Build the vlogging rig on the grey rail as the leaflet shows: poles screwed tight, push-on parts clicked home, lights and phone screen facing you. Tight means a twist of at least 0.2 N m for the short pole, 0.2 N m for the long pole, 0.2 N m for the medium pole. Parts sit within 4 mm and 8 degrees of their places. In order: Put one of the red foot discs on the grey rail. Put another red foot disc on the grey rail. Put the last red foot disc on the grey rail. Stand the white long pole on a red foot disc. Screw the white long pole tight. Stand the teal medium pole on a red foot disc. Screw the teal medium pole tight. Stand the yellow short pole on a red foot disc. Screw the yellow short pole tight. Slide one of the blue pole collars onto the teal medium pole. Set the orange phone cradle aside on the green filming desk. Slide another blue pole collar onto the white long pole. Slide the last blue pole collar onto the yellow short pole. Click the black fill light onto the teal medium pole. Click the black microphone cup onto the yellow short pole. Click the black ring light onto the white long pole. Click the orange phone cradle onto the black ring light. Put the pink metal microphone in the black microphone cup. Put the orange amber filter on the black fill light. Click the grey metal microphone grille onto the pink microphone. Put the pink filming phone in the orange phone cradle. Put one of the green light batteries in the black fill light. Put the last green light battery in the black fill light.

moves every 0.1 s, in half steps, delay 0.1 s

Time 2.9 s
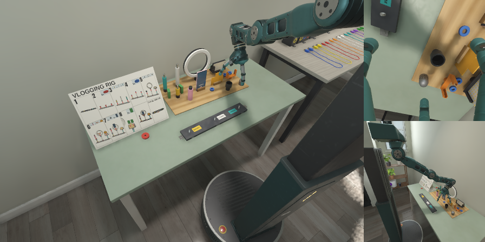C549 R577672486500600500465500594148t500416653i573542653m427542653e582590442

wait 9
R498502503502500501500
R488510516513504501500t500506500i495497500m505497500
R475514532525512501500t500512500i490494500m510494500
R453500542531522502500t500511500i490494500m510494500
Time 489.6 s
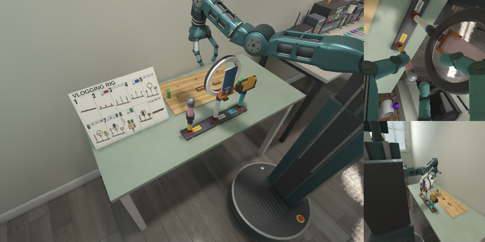C549 R521623441527588461550453427056t500464652i532518653m469518653e565585412

B527501533
B516501518
R508498506 B506500505
R508498509 B504500494
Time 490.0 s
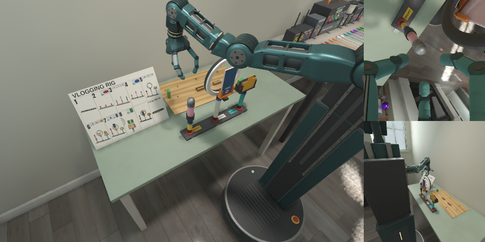C549 R503623420531588465558453433056t500464652i532518653m469518653e550585397

B509500485
B517500475
B524500465
R491504495 B531499455
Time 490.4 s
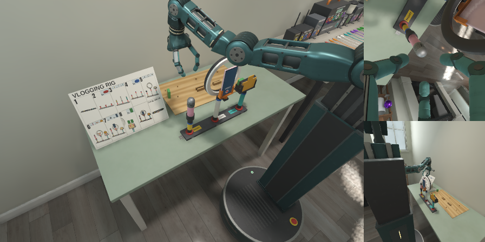C549 R504622425528588463555453431056t500464652i532518653m469518653e548585399

R497502500 B536499446
R502500504500502500500 B540498440
B544497433
B548497428
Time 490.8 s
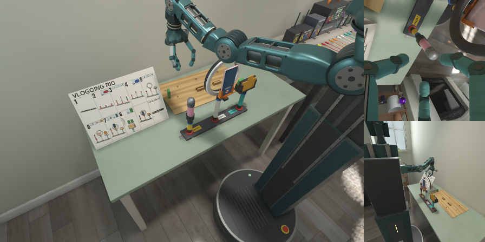C549 R500623437523588459544453423056t500464652i532518653m469518653e541585406

B551496426
R496502500 B553496421
B555496419
B555495419
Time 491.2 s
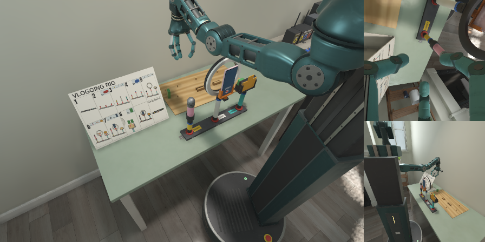C549 R500623458513588455525453415056t500464652i532518653m469518653e533585418

B556495418
B555495421
B553496426
B550496429
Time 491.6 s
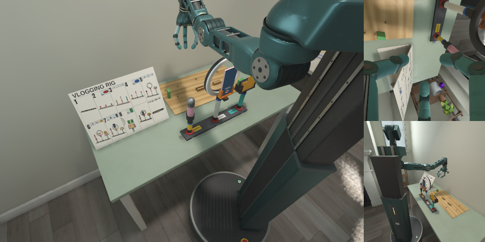C549 R505623480501588453504453412056t500464652i532518653m469518653e527585433

B547496433
B544496437
B540497445
B534497454
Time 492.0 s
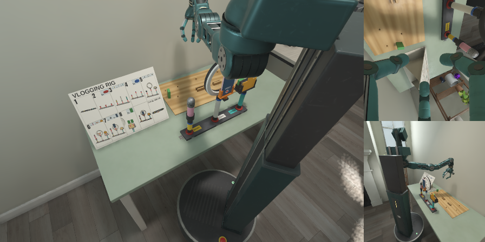C549 R514623497491588454484453413056t500464652i532518653m469518653e525585446

R500498498 B528498461
B523498470
R501498498 B517498478
B510499486
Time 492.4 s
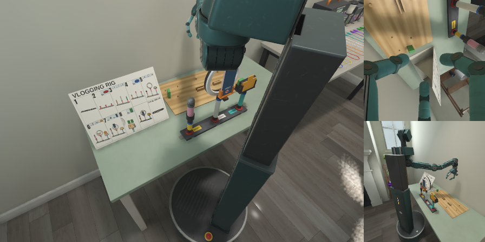C549 R520623507486588455473453416056t500464652i532518653m469518653e525585455

R499498498
hold
hold
R501500497
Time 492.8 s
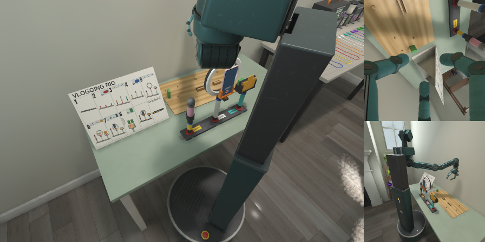C549 R520623508485588456472453416056t500464652i532518653m469518653e524585456

hold
hold
hold
hold
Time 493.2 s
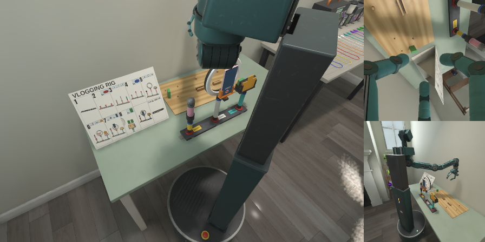C549 R521623508484588456471453416056t500464652i532518653m469518653e524585456

hold
R494512500499516498500 B500500500
R484526503499536496500
R474540505497554497500
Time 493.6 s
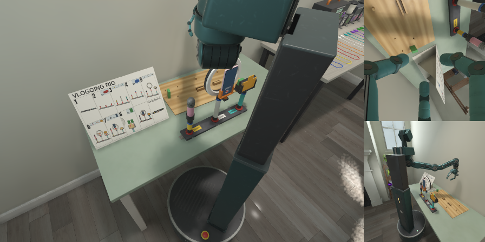C549 R520625508481588457464453419056t500464652i532518653m469518653e524587456

R468548507496566495500
R466554506495572493500
R466552505498574494500
R464554506496574495500
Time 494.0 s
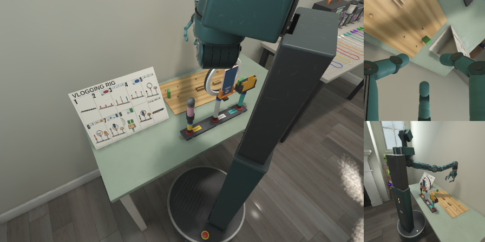C549 R514634510467588466432453443056t500464652i532518653m469518653e522590455

R463556509495576493500
R463556509497576492500
R462556507497576492500
R464556506497574492500
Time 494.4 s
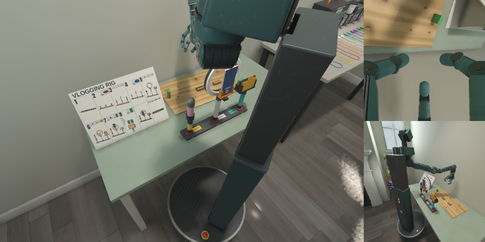C549 R506646512458589486411456491056t500464652i532518653m469518653e518596453

R464554506497574492500
R461556505497576492500
R461556505499576492500
R462554500499576492500
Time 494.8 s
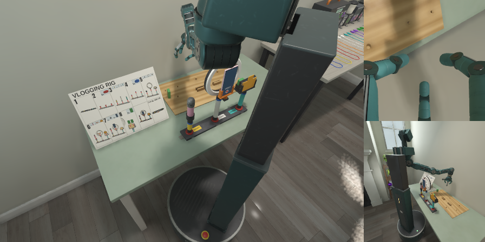C549 R497659514461592508418462542056t500464652i532518653m469518653e514600451

R465550497499576492500
R465546491501576491500
R468542486501576491500
R469536479499576490500
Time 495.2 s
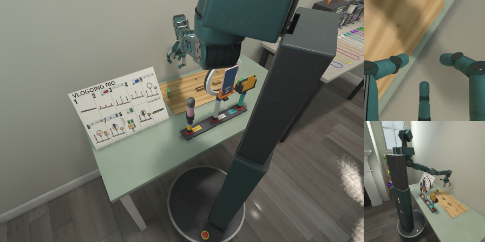C549 R490670513477594526452466581056t500464652i532518653m469518653e508605448

R469528473496576489500
R472522467496574489500
R474520462496574489500
R476514455496574489500
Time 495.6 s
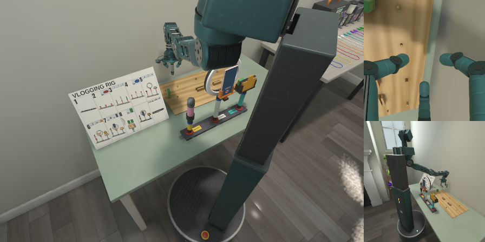C549 R483677508502595530501470595056t500464652i532518653m469518653e502609444

R477512451496576489500
R479508446497576491500
R482506443499576490500
R485506438499576490500
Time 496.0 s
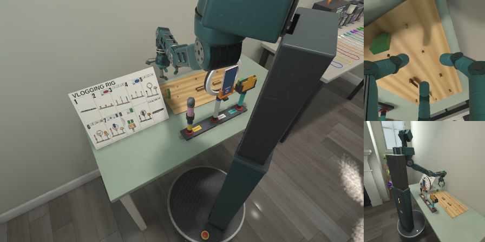C549 R479680497525595520550470581056t500464652i532518653m469518653e498616439

R487506437499574492500
R488512441499566492500
R491518450498554494500
R495524468499532496500
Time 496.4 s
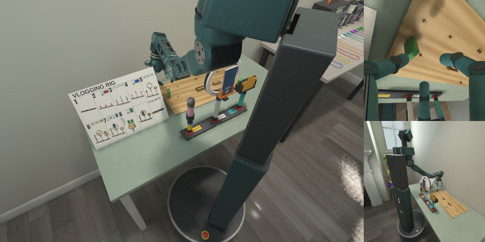C549 R476682483537593502583466544056t500464652i532518653m469518653e497626430

R499528485499514498500
R501518496
R500506500
hold
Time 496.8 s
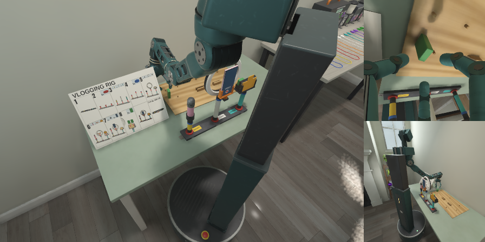C549 R475686478539592495588465531056t500464652i532518653m469518653e497629427

hold
R501518502502500499500
R501536504
R503542501
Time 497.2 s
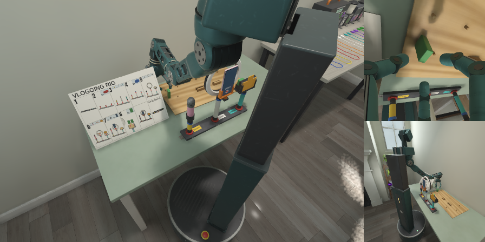C549 R475688479539592496588464531056t500464652i532518653m469518653e497629427

R501540502
R500532500
R500522500
R500512500
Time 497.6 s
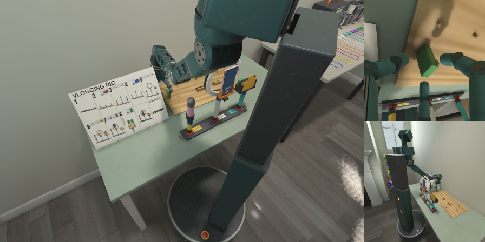C549 R475696479539592496588464531056t500464652i532518653m469518653e497628428

hold
hold
Rt500503500i497498500m503498500
Rt500508500i492495500m508495500
Rt500512500i489494500m511494500
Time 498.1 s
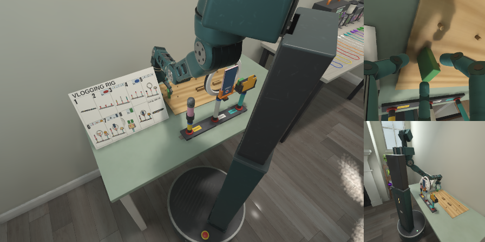C549 R475698479539592496588464531055t500464652i531518653m469518653e497628428

Rt500503500i498499499m502499499
Rt500507498i490494496m511494496
Rt500514493i479488489m521488489
Rt500524488i469482481m531482481
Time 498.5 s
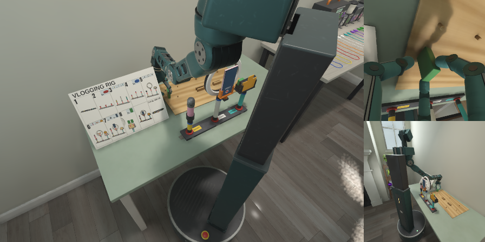C549 R475698479539592496588464531039t500473652i524514652m476514652e497628428

Rt500519490i468482480m531482480
Rt500509495
Rt500501500
Rt500499502
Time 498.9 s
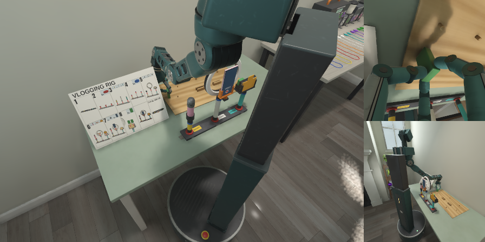C549 R475698479539592496588464531020t500496641i523513652m478512651e497628428

hold
R500498500
R500486500
R503470501500502500500t500500499
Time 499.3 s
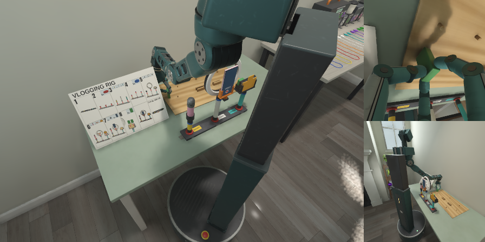C549 R475698479539592496588464531021t500495643i523513652m478512651e497628428

R514458510500506500500
R528452520497510499500
R548446530495516498500
R566440538495522498500
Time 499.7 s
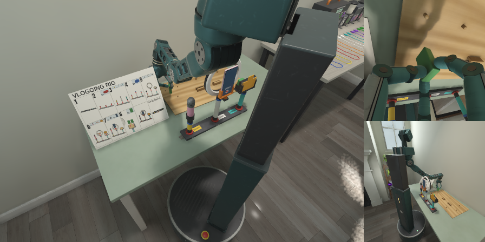C549 R480688482539592493590464526021t500495642i523513652m478512651e499628429

R576440541496524499500
R580442542496524499500
R583442539495526498500
R583444537497526499500
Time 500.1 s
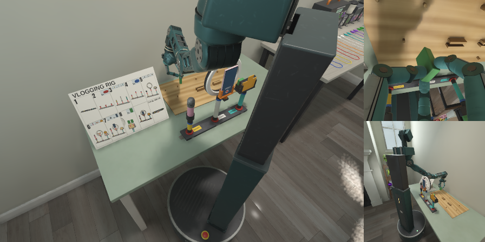C549 R497675491537591483593464511021t500495642i523513652m478512651e506622437

R583444537499526498500
R586442534499526498500
R584442530500526500500
R586442527502526499500
